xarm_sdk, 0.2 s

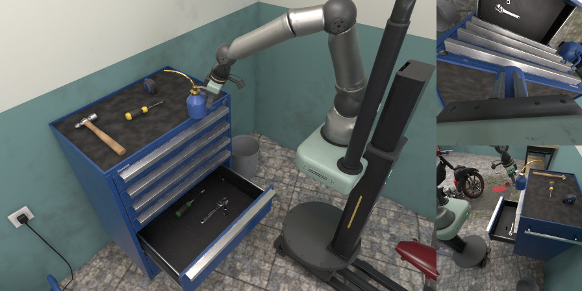R 457 335 703, 31 15 -94, -44 90 0, 14. Base. Camera -278 1021 1374, 53 -52 -67, -73 -68 -5
arm.set_servo_cartesian([457.2, 335.0, 703.0, 179.9, 20.1, -154.1])
arm.set_gripper_position(108)
base.move(0.0, 0.0, 0.0)

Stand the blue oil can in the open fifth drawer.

arm.set_servo_cartesian([434.0, 344.7, 684.0, 179.9, 20.1, -139.1])
arm.set_gripper_position(0)
base.move(-0.2, 0.0, 0.0)
